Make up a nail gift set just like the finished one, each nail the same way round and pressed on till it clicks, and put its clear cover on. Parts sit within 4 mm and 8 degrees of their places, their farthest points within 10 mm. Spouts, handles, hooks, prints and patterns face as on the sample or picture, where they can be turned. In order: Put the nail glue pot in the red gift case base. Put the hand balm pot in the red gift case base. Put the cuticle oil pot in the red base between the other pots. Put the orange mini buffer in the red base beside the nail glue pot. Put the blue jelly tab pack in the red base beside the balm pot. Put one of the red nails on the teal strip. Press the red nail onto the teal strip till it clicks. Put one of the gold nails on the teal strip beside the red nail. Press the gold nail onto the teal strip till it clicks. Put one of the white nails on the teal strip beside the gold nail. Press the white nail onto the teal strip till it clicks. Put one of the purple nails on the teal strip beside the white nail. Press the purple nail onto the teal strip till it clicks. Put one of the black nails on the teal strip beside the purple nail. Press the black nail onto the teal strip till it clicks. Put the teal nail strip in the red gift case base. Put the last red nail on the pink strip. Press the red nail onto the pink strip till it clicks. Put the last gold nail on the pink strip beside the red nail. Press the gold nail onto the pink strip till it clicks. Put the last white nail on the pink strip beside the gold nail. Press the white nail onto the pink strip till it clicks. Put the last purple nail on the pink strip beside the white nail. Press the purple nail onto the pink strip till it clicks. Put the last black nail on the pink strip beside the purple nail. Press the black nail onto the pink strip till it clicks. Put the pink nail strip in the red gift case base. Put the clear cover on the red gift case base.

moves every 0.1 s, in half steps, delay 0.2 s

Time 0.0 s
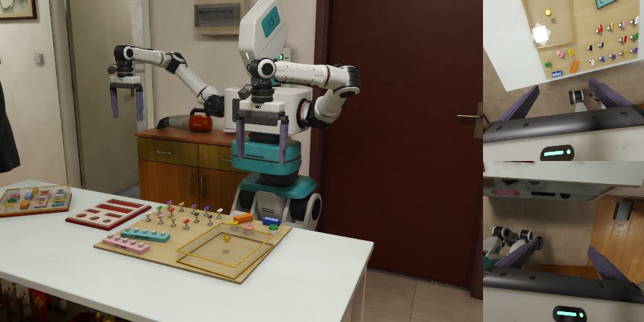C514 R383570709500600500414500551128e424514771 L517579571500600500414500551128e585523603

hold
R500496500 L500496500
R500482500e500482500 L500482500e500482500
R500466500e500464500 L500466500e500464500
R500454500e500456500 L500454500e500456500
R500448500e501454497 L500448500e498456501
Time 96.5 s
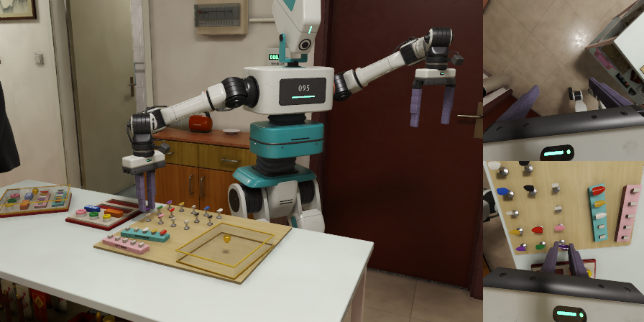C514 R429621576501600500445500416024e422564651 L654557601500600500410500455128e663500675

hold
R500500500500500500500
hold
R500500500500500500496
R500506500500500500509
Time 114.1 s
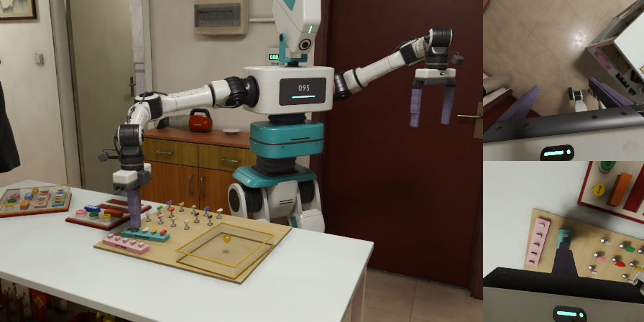C514 R427623548500600499531501595000e424546623 L654557601500600500410500455128e663500674

R501544502
R499546503
R499540503
R499530503
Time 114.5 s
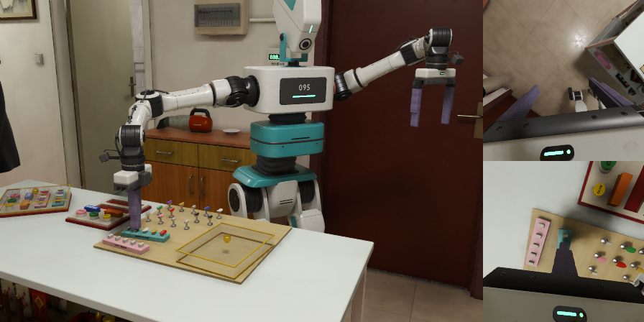C514 R427624548499600499531501595000e424545622 L654557602500600499410500456128e663500674

R499518503
R501510502501500497500
R500504500
R498502501
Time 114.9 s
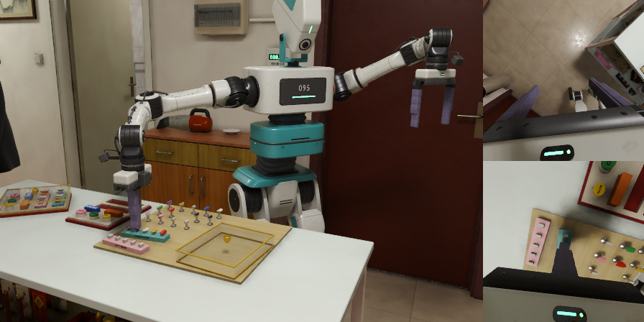C514 R427623548500600500531500595000e424546622 L654557601500600500410500455128e663500675

L499500498
hold
hold
R499488503
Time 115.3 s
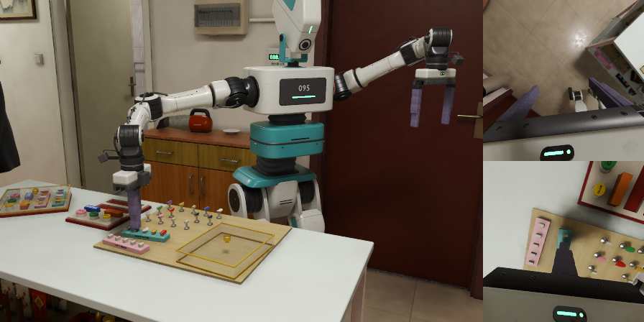C514 R427623548500600500531500595000e424546623 L654557601500600500410500455128e663500674

R504472503500494500535
R523464508500464500500
R544468517500432500500 L501500502
R555476520500412500500
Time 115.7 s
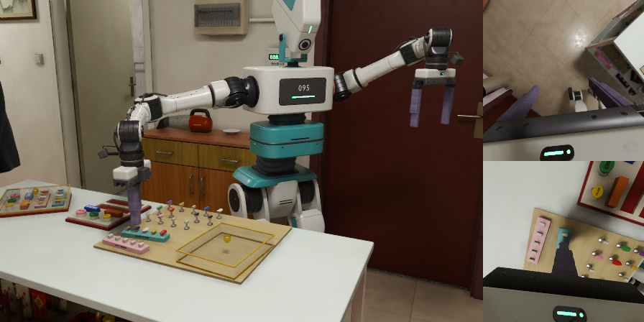C514 R430618550501600500512500599015e423548624 L653557601500600500410500455128e663500674

R557486524500404500500
R557492525500402500500
R559494524500402500500e497498506
R559496524500404500500
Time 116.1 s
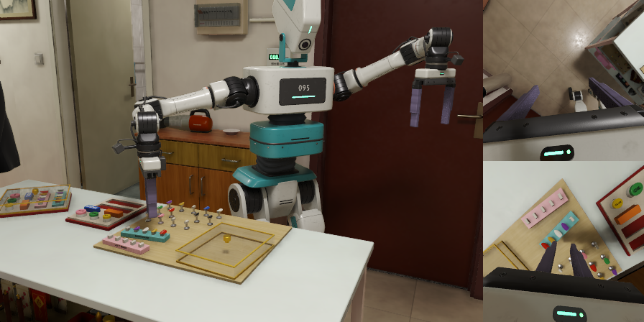C514 R441615554500600499451501587035e423551627 L653557601500600500410500455128e663500675

R559498524502404499500
R557500524502402499500
R557502524500402500500
R559502524500404500500e500490496
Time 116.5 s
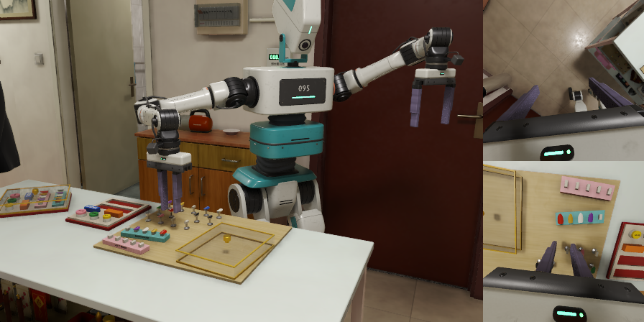C514 R454614559500600500405500531035e422550628 L654557601500600500410500455128e663500675

R559504524500404500500e501484490
R557508525500402500500e502482487
R557510525502404499500e504494486
R556514522502408499500
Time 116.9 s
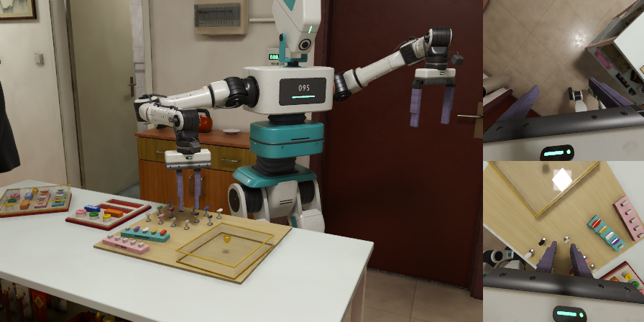C514 R467615565500600499409499458035e423547626 L654557601500600500410500455128e663500675

R549516518499416498500
R535520517500440500500
R521520509500464500500
R511514503501484497500
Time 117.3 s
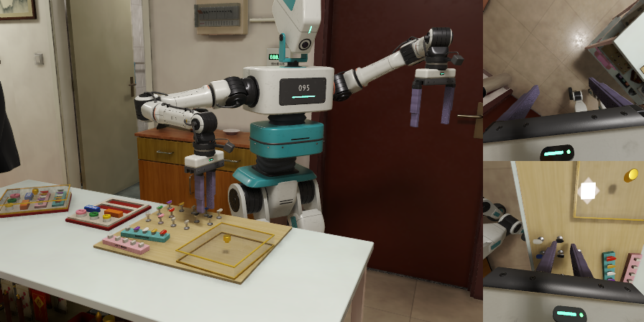C514 R478619569500600500452500412035e424545622 L654557601500600500410500455128e663500675

hold
hold
hold
R499506498500504500500
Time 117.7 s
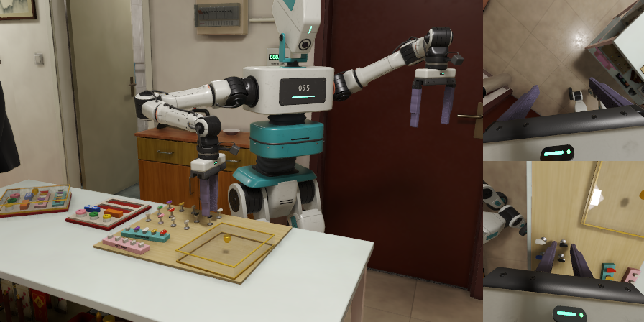C514 R478620570501600500455500410035e424545621 L653557601500600500410500455128e663500675

R499514498498506501500
R500518500
R500514500500500500483
R500508500
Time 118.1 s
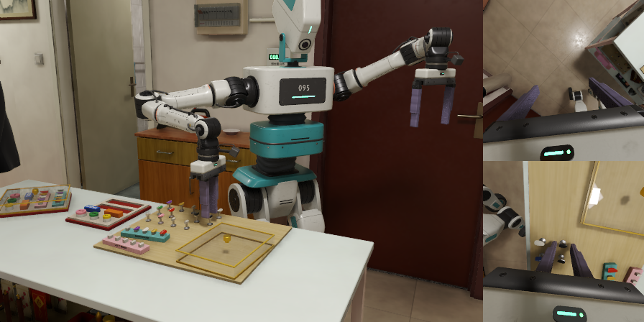C514 R478623569500600499453500412035e424544621 L654557601500600500410500455128e663500675

hold
hold
R500498500
R498486501500500500496
R492472498
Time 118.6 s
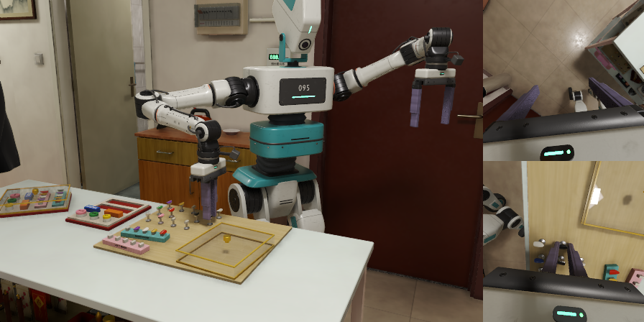C514 R478624569500600500453500412021e424544621 L654557601500600500410500455128e663500675

R461466487500498500500
R427468476501494502500
R405476468501492502500
R393484463501492502500e494518526
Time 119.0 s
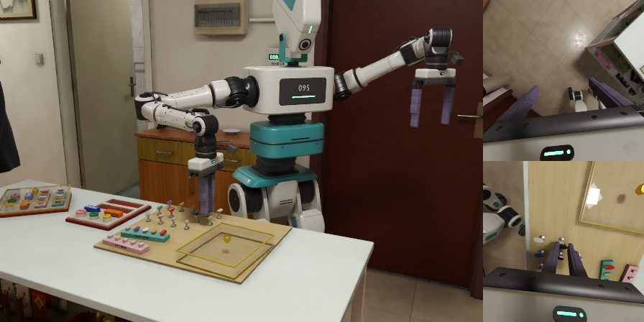C514 R473618568501600500454500411021e423550626 L654557601500600500410500455128e663500675

R390494463500490500500e495506519
R388500464499490503500
R388504464499490503500
R390510463499490503500
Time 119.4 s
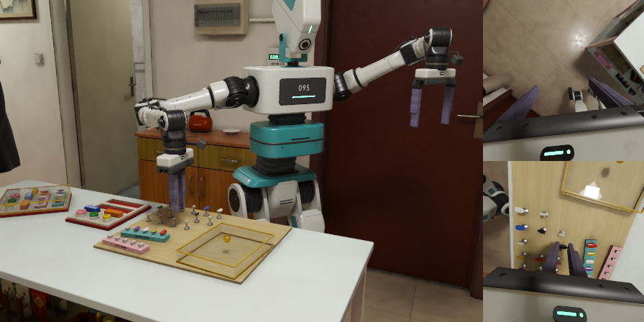C514 R449615560502600500461501408021e422552630 L654557601500600500410500455128e663500675

R397518463497492504500
R411522467497492504500
R439524477
R467524486499496503500
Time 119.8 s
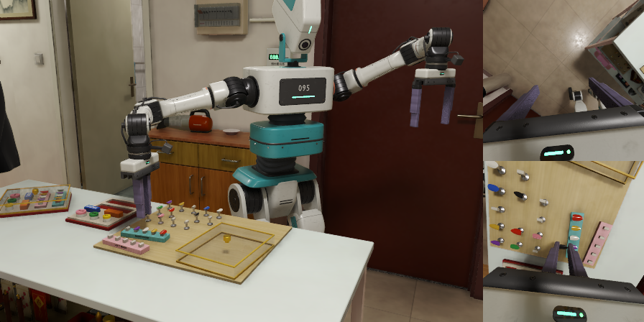C514 R427618553501600500467501406021e423550627 L653557601500600500410500455128e663500675

R487514493
R496504497498500501500
hold
hold
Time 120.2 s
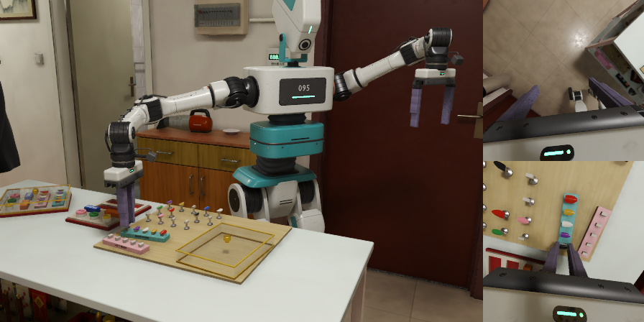C514 R420622550500600500469500405021e423549625 L654557601500600500410500455128e663500675

R502508499500500500509
R503514501
R502514499
R502512499
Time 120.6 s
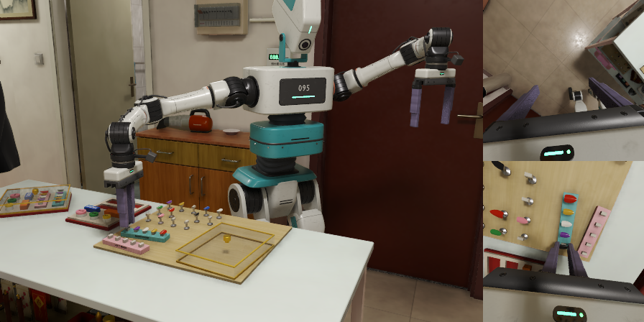C514 R420623550500600500469500405021e423549625 L654557601500600500410500455128e663500675

R500508500500500500509
R500510500
hold
R500508500500500500510
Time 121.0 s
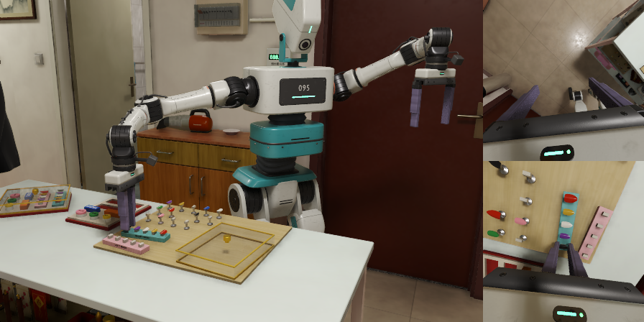C514 R420624550500600500469500405022e423549625 L654557601500600500410500455128e663500675

R500504500500500500507
hold
R500492500
R500488500
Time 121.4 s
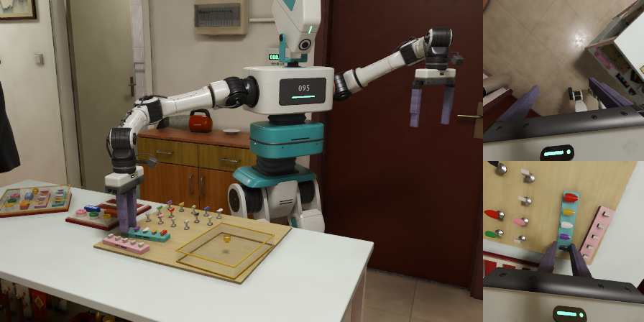C514 R420626550500600500469500405032e423549625 L653557601500600500410500455128e663500675

R500486500
R500484500
R500488500
hold
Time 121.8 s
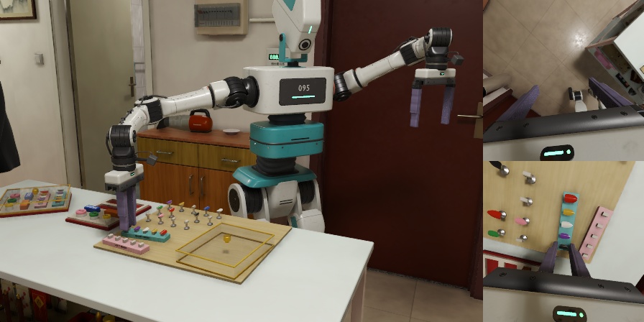C514 R420623550500600500469500405029e423549625 L654557601500600500410500455128e663500675

hold
hold
R500500500500500500471
hold
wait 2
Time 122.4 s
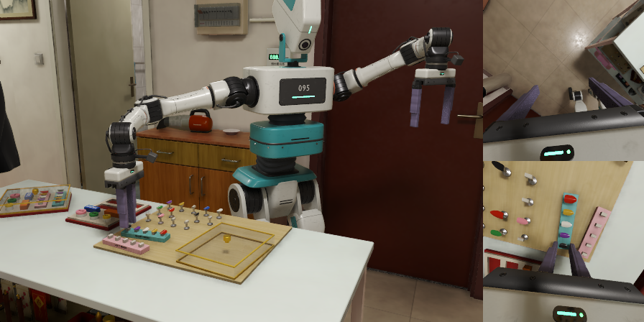C514 R420622550500600500469500405025e423549625 L654557601500600500410500455128e663500675

hold
hold
R500502500
R500506500e499490498
R500508500e499490498
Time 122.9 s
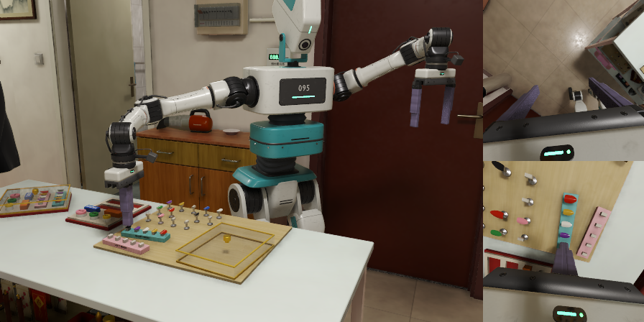C514 R420622550500600500469500405000e423549625 L654557601500600500410500455128e663500675

R498506501e500498496
hold
R500504500
hold
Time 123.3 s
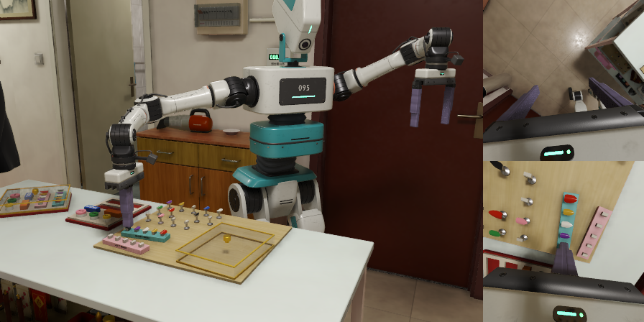C514 R420623550500600500469500405000e423548625 L654557601500600500410500455128e663500675

hold
R500512500
R498522501
R498534501
R498544501
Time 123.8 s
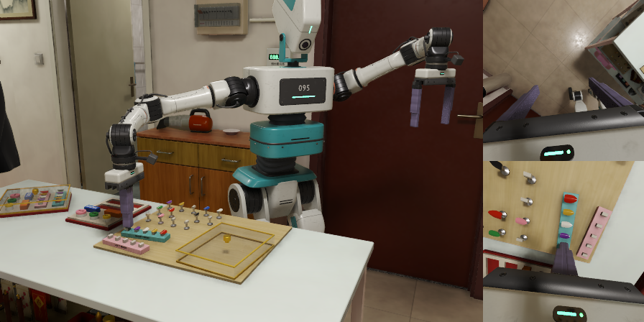C514 R420623550500600499469499405000e423548625 L654557601500600500410500455128e663500675

R498544501
hold
R498530501
R498518501
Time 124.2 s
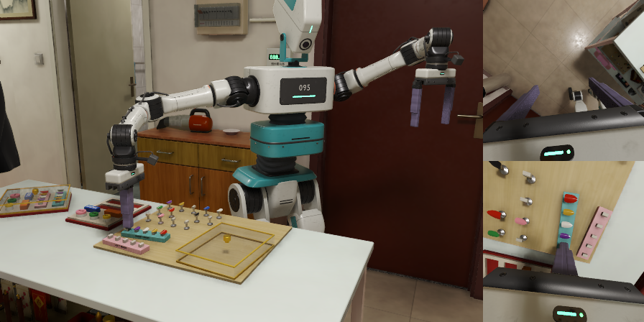C514 R421624550499600499469499405000e423547624 L654557602500600499410500456128e663500675

R498510501
R498504501
hold
R498504501 L499500498
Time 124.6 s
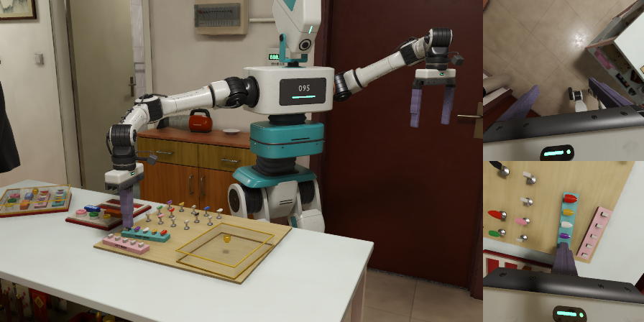C514 R421623550500600500469500405000e423548625 L654557601500600500411500455128e663500675

L499500498
hold
R497500502
R498486501
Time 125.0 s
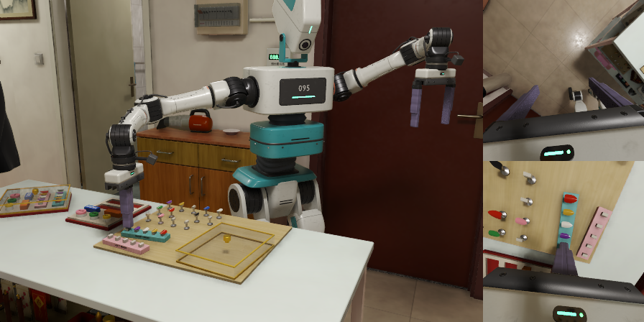C514 R421623550500600500469500405000e423549625 L654557601500600500410500455128e663500674

R508470498500500500540
R545472486500500500540
R573486475500500500540
R564506478500500500540
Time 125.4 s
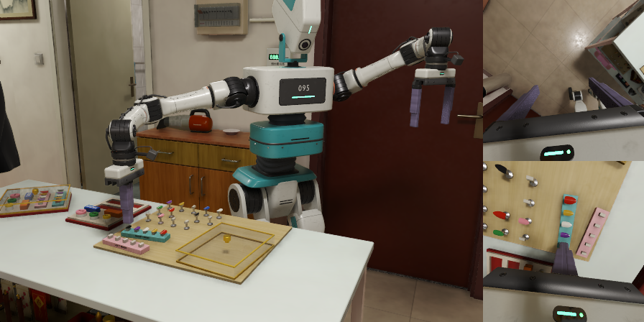C514 R424619549500600499469500405000e423548624 L653557601500600500410500455128e663500674

R537520489502500499540
R514518497502500499528
R503506498
hold
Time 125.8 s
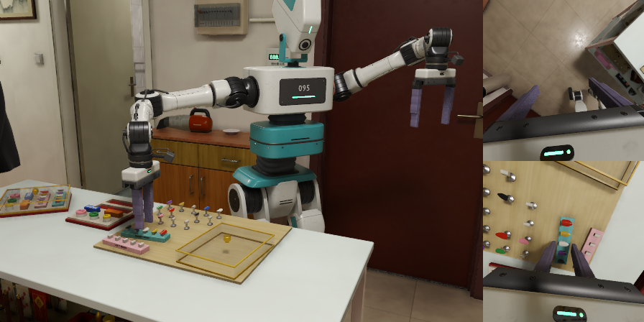C514 R434621546500600500469500405047e425543619 L653557601500600500410500455128e663500674

hold
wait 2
R500508500
R500516500500498500500
R500522500
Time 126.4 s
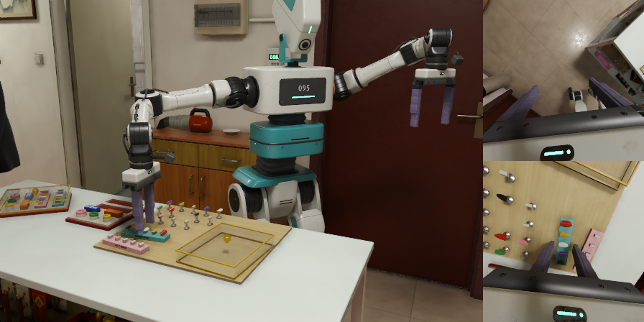C514 R434622546500600500469500405047e425543619 L653557601500600500410500455128e663500674

R500522500
R500520500
R498516501500500500484
R499508498
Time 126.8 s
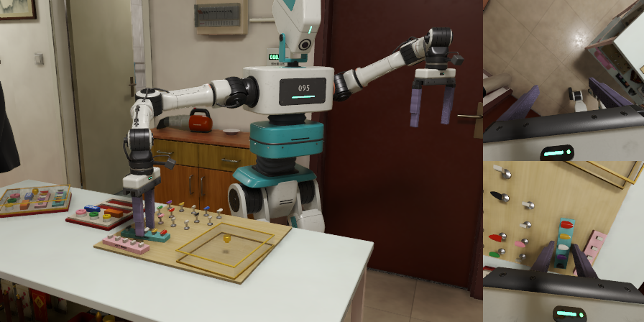C514 R434626546500600501470501405047e425542618 L653557601500600500410500455128e663500674

hold
hold
R500500500
hold
